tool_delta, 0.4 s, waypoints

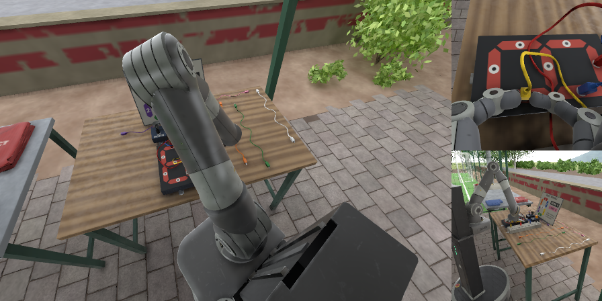R -181 704 442, -69 72 -9, -17 -4 98, 10, tips 0 -20 157, 30 125 157, 0 13 159, -30 125 156. Base. Head -41 53. Camera 1559, 0 80 60, 100 0 0

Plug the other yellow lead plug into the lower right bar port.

R505502479500501500517t500494501i500499501m500511502r500498502 B500500500
